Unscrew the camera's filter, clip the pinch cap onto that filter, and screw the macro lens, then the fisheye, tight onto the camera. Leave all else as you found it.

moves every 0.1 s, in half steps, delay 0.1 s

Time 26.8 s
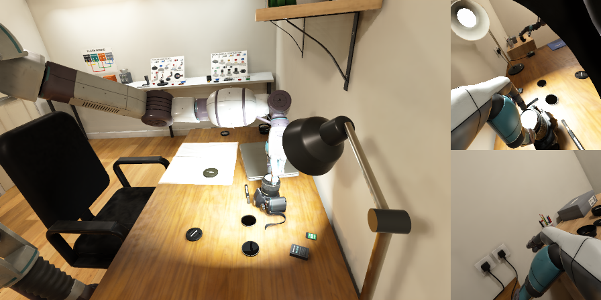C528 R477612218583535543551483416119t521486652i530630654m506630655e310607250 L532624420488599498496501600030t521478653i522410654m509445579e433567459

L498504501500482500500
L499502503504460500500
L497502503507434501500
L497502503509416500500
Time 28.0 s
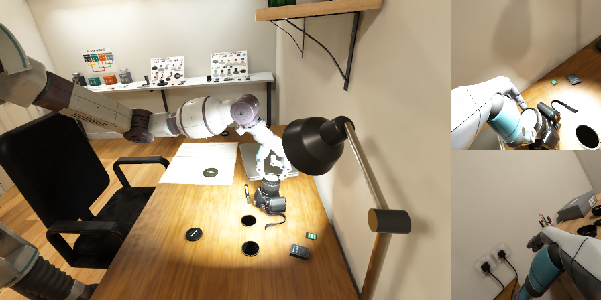C528 R477612218583535543551483416119t521486652i530630654m506630655e310607250 L532624421488599497401488506029t523476653i522408654m509445584e408589464

L499502498514404502500
L499502498514404502500
L498502496517404503500
L498502496517406503500
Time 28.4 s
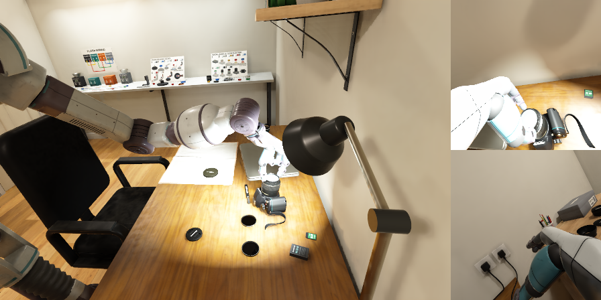C528 R477612218583535543551483415119t521486652i530630654m506630655e310607251 L532624421488599496420488442029t523477653i522408654m509445584e415594449

L498500496514418502500e552498421
L499500498512432503500
L499500498508458503500
L499502498505482502500
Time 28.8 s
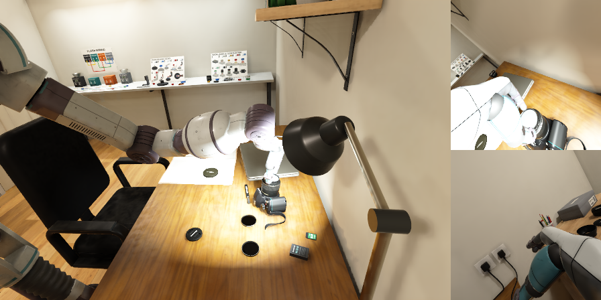C528 R477612218583535543551483415119t521486652i530630654m506630655e310607251 L532624421488599497462493408029t523476653i522409654m509445584e423594436

L499502498
hold
hold
hold
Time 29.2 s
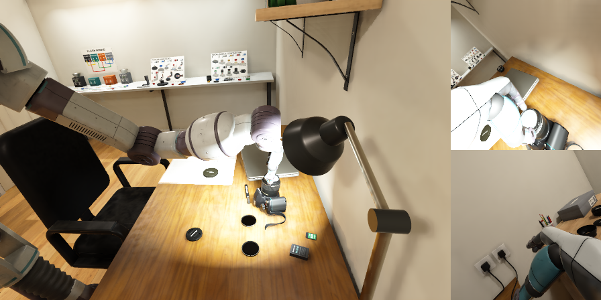C528 R477612218583535543551483415119t521486652i530630654m506630655e310607250 L532624421488599498465494407029t523476653i522409654m509445584e423593435

hold
Lt500496499i501505499
L500502500t500498500i500502500
Lt500501500i500499500
hold
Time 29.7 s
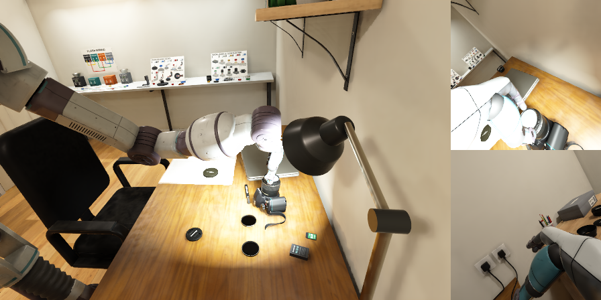C528 R477612218583535543551483416119t521486652i530630654m506630655e310607250 L532624421488599498465494407030t522477653i522407654m509445584e423593435

Lt500501500
Lt500502500i500499500
Lt500503500i500498500
Lt500506500i500494500m500500502
Lt500506500i500493500m500501505
Li500495500m500500506
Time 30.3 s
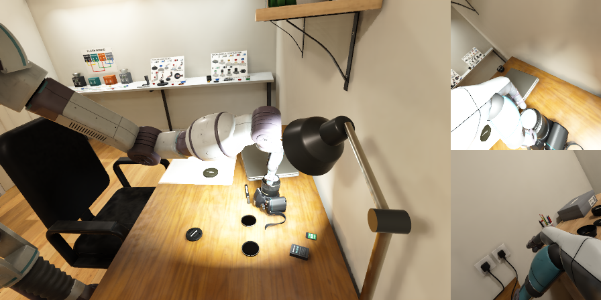C528 R477612218583535543551483416119t521486652i530630654m506630655e310607250 L532624421488599498465494407039t522483653i522401654m509446587e423593435

Lt499502500i500499500m500500505
hold
Lm500500502
hold
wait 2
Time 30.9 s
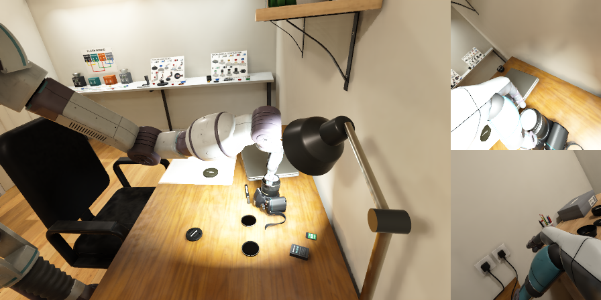C528 R477612218583535543551483416119t521486652i530630654m506630655e310607250 L532624421488599498465494407042t521485653i522400654m509446593e423593435

L500502500500502500500
L500504500498518501500
L501508502496540500500
L500506504490570498500e456502573
L501502502486596498500
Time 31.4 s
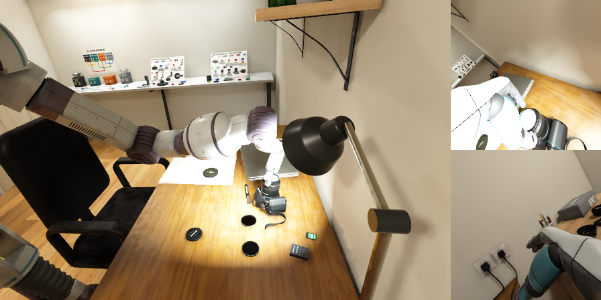C528 R477612217583535543551484416119t521486652i530630654m506630655e310607250 L533625421487599499441492419042t521485653i522400654m509446593e419594443

L499500503486610498500
L498500501483614497500
L499500498483610497500e460470586
L500498500483606497500
